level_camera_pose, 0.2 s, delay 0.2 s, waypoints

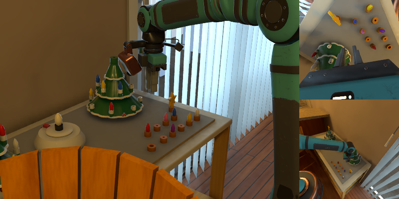R 15 489 1225, -1 100 0, 41 0 -91, 22. Camera 613, 1 40 92, 100 -2 0
R504622556499600500541500409022

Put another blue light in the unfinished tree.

R518631555500600500523500403022
